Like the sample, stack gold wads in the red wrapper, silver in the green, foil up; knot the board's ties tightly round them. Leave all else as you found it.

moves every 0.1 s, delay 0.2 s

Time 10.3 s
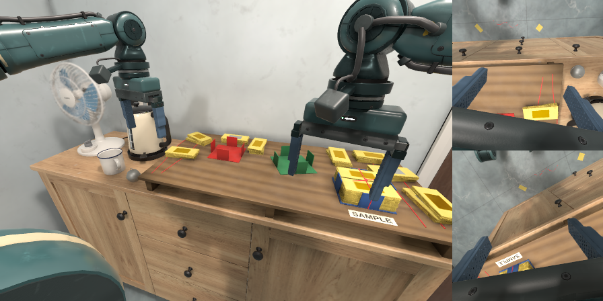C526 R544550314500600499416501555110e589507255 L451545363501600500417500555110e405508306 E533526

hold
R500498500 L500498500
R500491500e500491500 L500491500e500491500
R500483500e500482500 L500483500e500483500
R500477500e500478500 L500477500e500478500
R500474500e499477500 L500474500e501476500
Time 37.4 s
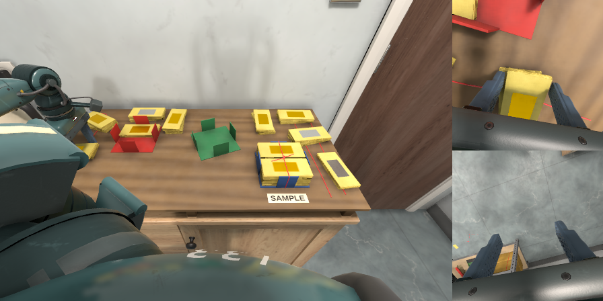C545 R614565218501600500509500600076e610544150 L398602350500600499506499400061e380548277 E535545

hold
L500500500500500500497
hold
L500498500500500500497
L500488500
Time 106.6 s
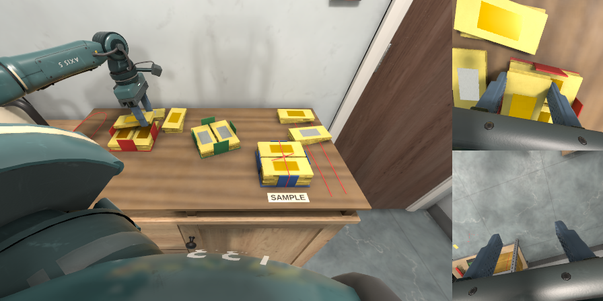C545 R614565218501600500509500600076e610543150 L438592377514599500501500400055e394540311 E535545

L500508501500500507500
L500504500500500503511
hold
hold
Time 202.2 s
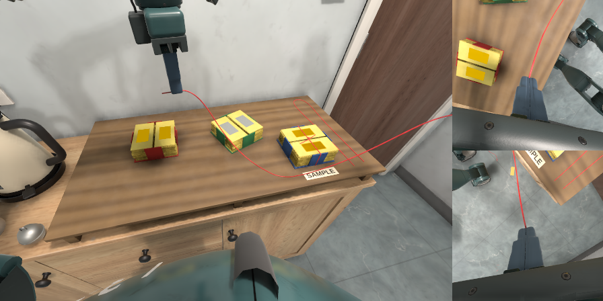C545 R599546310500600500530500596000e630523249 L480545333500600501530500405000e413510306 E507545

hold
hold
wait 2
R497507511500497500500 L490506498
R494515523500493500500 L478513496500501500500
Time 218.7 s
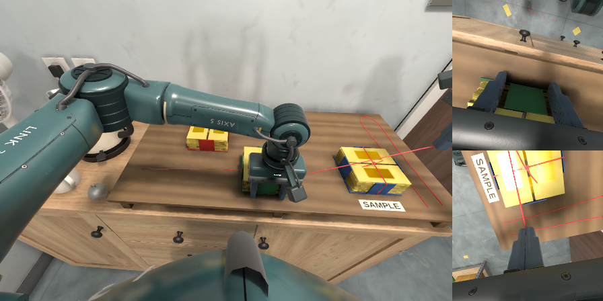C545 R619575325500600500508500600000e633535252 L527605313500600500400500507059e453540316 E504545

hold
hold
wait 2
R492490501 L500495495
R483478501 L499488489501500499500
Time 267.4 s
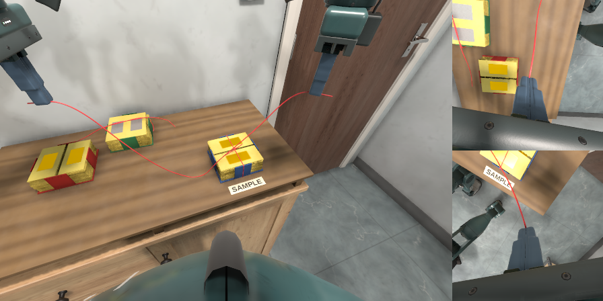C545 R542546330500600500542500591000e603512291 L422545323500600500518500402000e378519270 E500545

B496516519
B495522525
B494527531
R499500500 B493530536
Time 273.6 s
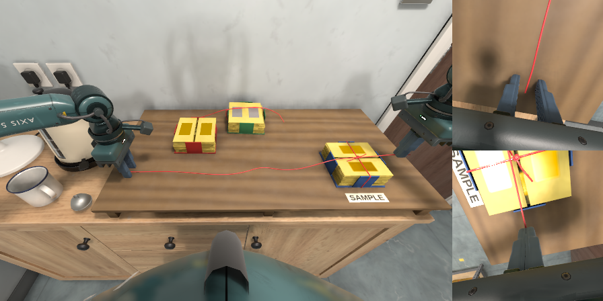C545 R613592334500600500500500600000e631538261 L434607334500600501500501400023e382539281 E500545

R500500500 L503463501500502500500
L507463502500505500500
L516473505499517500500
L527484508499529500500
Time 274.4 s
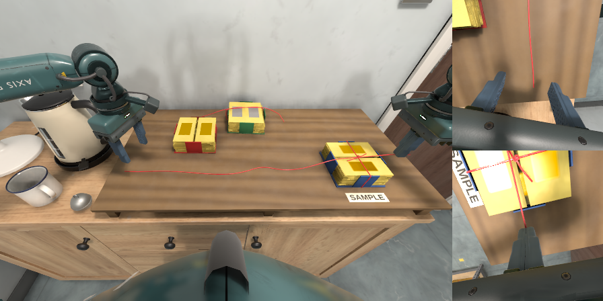C545 R613591334500600500500500600000e631537261 L444589337500600500463500407061e388531288 E500545

L534500509500535499500
L534501509500535500500e525499518
L534503508500535500500e526499517
L533505508500534500500e527501516
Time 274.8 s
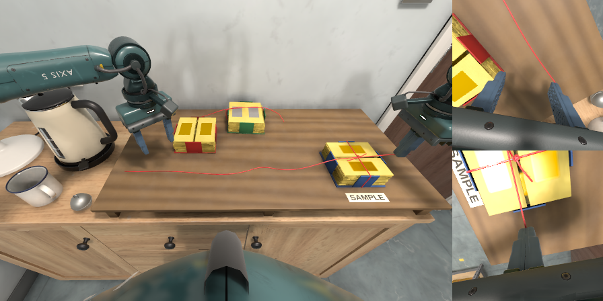C545 R613591334500600500500500600000e631537261 L459588341500600499421500439061e398531297 E500545

L530506508500532500500
L526505507500527499500
L515503504500516499500
L505501502
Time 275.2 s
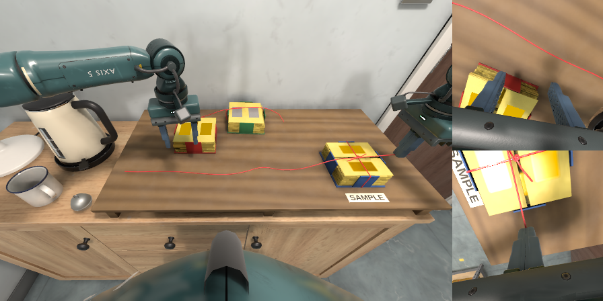C545 R613592334500600500500500600000e631537261 L473590344499600499401499486061e410532304 E500545

L500500500500501500500
hold
hold
L500510504501500500500
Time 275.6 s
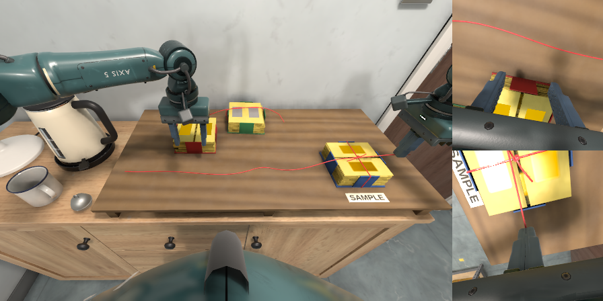C545 R613592334500600500500500600000e631537261 L477590345500600499400500501061e414532306 E500545

L500521507
L500528507
L499528506
L500522505501500500500
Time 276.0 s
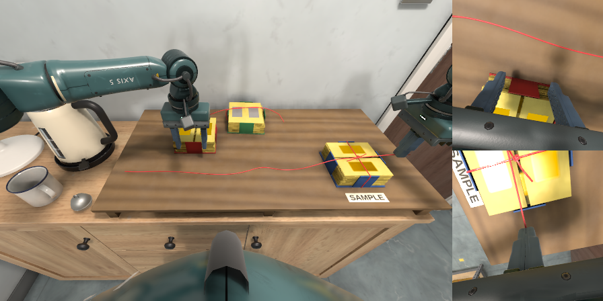C545 R613592334500600500500500600000e631537261 L477595347500600500400500501061e414535306 E500545

L500515504
L500508504
L500503505
L500501504
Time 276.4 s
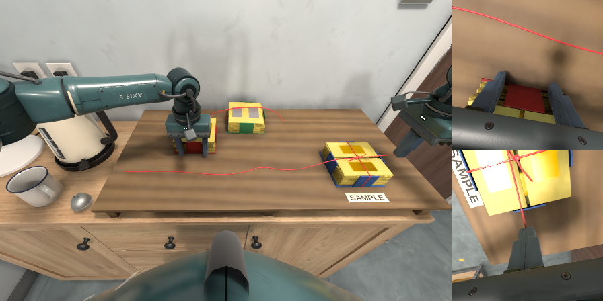C545 R613592334500600500500500600000e631537261 L477605349500600500400500501061e416539307 E500545

L500500503
hold
hold
L500500500500500500496
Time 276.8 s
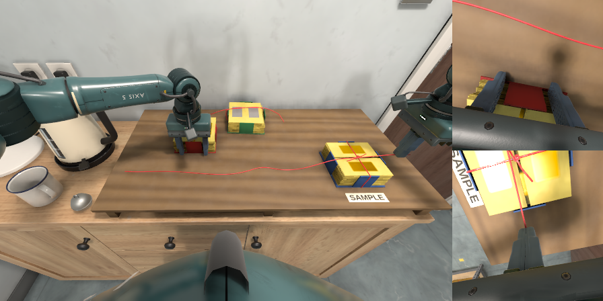C545 R613592334500600500500500600000e631537261 L477605351500600500400500501061e417540307 E500545

hold
L500500500500500500496
L500500500500500500496
hold
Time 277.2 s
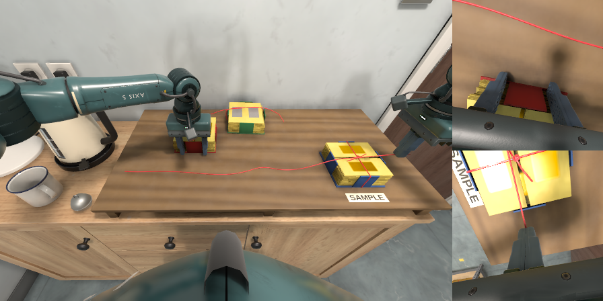C545 R613592334500600500500500600000e631537261 L477605351500600500400500501057e417540307 E500545

L500500500500500500496
hold
L500500500500500500496
hold
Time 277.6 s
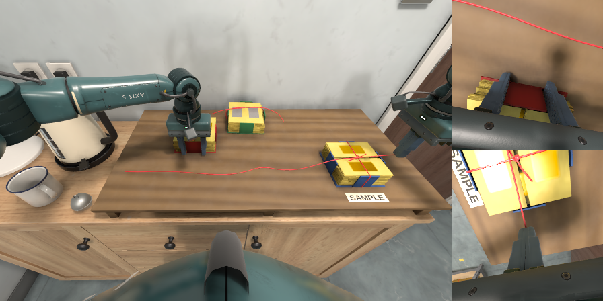C545 R613592334500600500500500600000e631537261 L477605351500600500400500501049e417540307 E500545

L500501500500500500496
hold
L500500500500500501496
L500499499
L501493497500500501506
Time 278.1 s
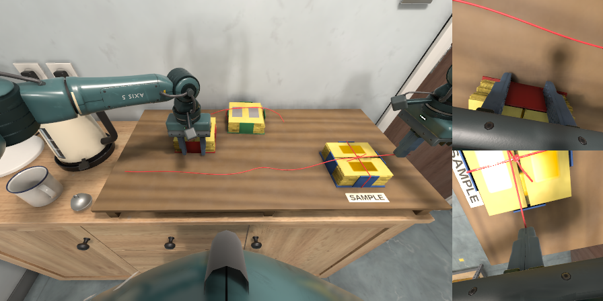C545 R613592334500600500500500600000e631537261 L477605351501600500400501501047e416540307 E500545

L504486492500500500500
L513487483
L521493473
L527497468
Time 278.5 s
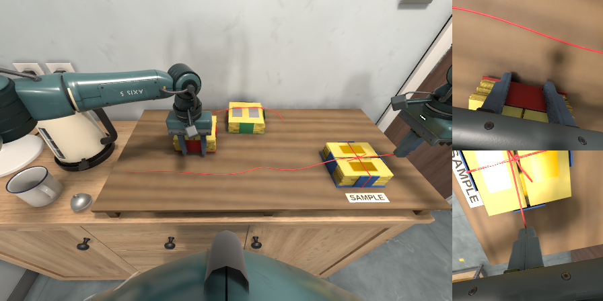C545 R613592334500600500500500600000e631537261 L478603349500600500400500501046e416539307 E500545

L530499468
L533500470500499500500e519497506
L535499474e525497507
L537499476e529498507
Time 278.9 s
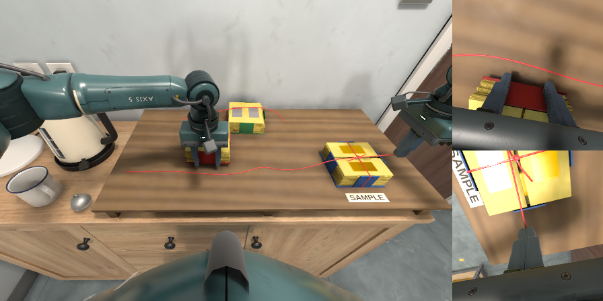C545 R613592334500600500500500600000e631537261 L490601335500600500400500500046e420538308 E500545

L538500477e531499506
L538500477501500499500
L537499478
L532499481
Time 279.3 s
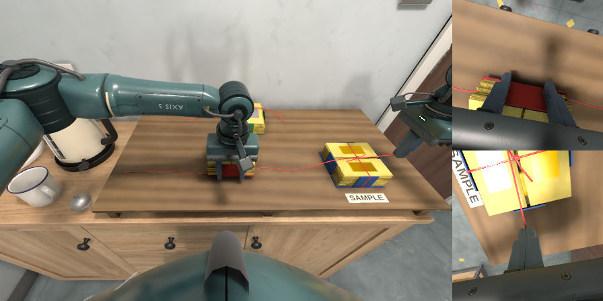C545 R613592334500600500500500600000e631537261 L507601324499600500400499499046e432537311 E500545

L525500485
L513499492
L504499498
hold
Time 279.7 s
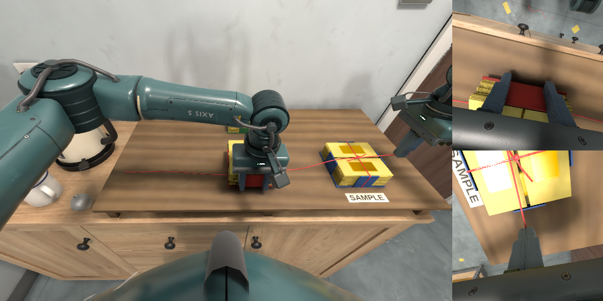C545 R613592334500600500500500600000e631537261 L519601316500600500400500499046e444537312 E500545

hold
L499503500
L499507499
L499509499
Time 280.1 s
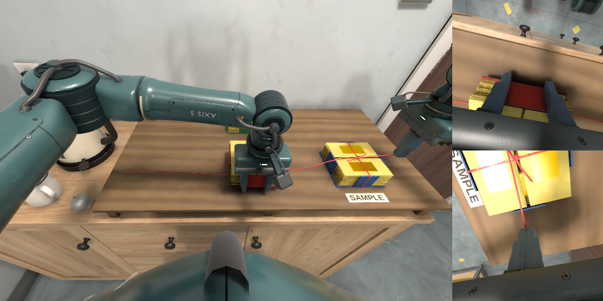C545 R613592334500600500500500600000e631537261 L520601316500600500400500499046e445537312 E500545

R500499500 L500509499501501500500
R499492500
R497485500 L500501500
R496481500
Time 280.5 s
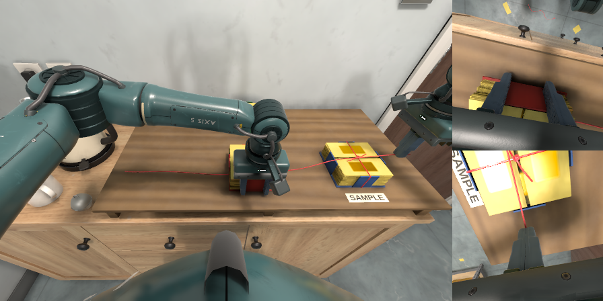C545 R613591334500600500500500600000e631537261 L519605316500600501400500500046e445539312 E500545

R496480500
R496481500
R496480500
R496481500
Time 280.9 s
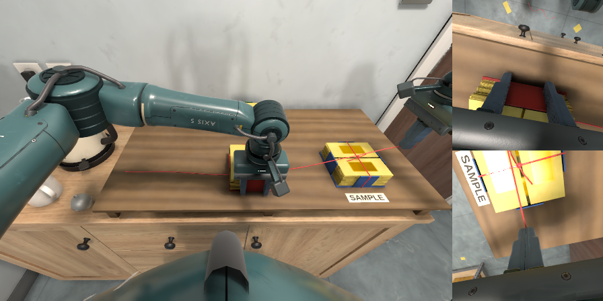C545 R612583334500600500500500600000e631535261 L519605316500600501400500500046e445539312 E500545

R497483500499499500500 L499501500499500501514
R498490500
R500497500500500500500 L500500500500500500500
hold
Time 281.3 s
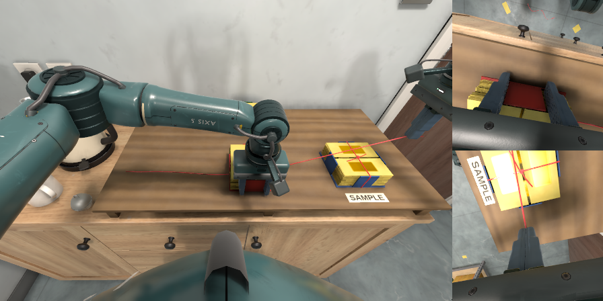C545 R610575334500600500499500600000e630533263 L519605316499600500400499500055e445539312 E500545

R500500500
hold
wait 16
R499498500 L500500499
R492490500 L500496494
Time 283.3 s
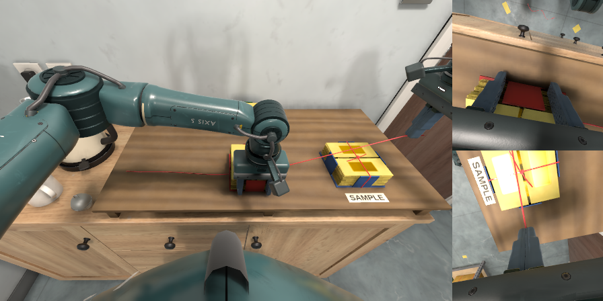C545 R610575334500600500500500600000e630533263 L519605316500600500400500500060e445539312 E500545

R484479500 L500489490
R475468500500501500500 L498476489500499500500
R469461500500503500500 L493466491499497500484
R466458500500506500500 L479468492499489500500
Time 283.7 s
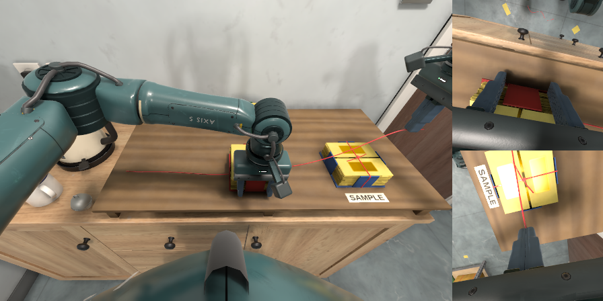C545 R605569334500600500500500600000e629532264 L519602313500600500400500500060e445538312 E500545

R465460500500510500500e487479516 L464478492500479500500
R462463500500515500500e484471515 L454488493500472500500
R460465499500520500500e482465512 L449494493500469500500
R457468500500523501500e479462510 L447497493500468500500
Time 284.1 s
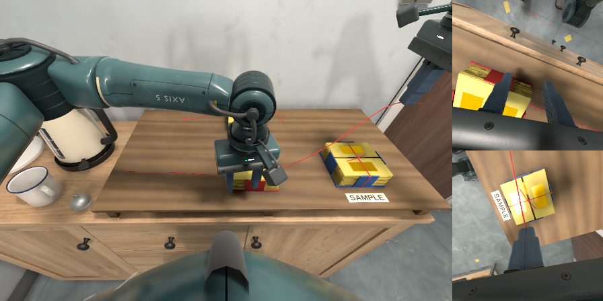C545 R590551334500600500512500599000e624525271 L508590309500600500402500478044e435531311 E500545

R455471500500524501500e476467512 L447498494500467500500
R453475500499524501500e474474514 L448498494499467500500
R452479500499524501500e473477515 L448497494499468501500
R451482499500524500500 L448497494500468501500
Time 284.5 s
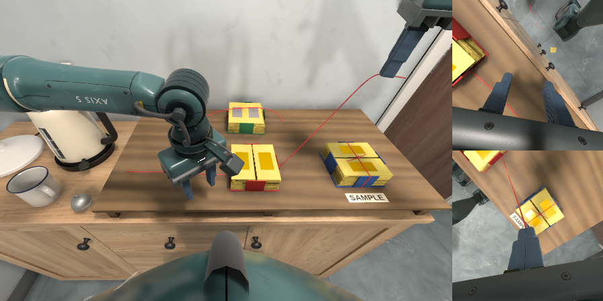C545 R571538334500600500545500590000e615509277 L485589307501600500424501434044e412529305 E500545

R449485499500524500500 L448498493500468501500
R448490499500524501500 L448498493500468500500e456502457
R447494500500524501500 L449497494500469500500e459502453
R448498501500524500500 L457497495500474500500
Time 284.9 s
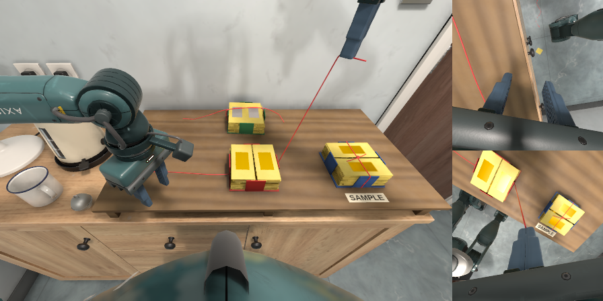C545 R549530334500600500573500568000e602500284 L462588304500600500464500407044e391529290 E500545

R447502503500524500500 L467498497500480501500
R448506504500523501500 L482499498499489501500
R449510504500523501500e460492510 L495500500
R450514504500524500500
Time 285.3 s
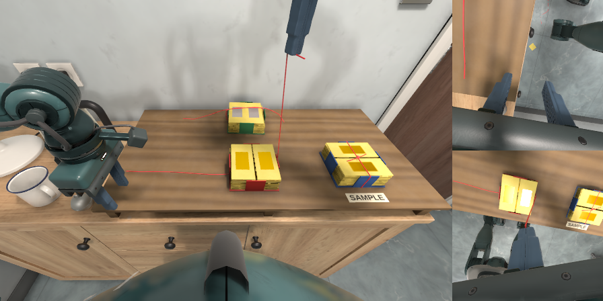C545 R529530335501600500591500541000e586494290 L446587302500600500497500400044e377531272 E500545

R451518505500524500500
R453523505500524501500
R455527504500524501500 L500500500
R457531503500524500500
